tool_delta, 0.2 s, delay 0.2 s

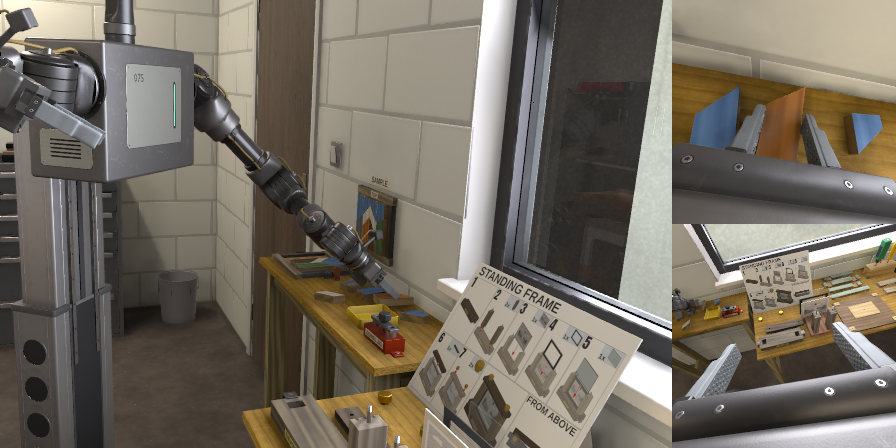R -312 77 825, 84 50 23, 30 -7 -95, 110. L 169 518 1590, 69 68 24, 33 0 -94, 44. Base. Camera 558, 1 21 98, 100 -5 0

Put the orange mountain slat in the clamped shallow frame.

R500500500 L522464464500500500490 B500500500
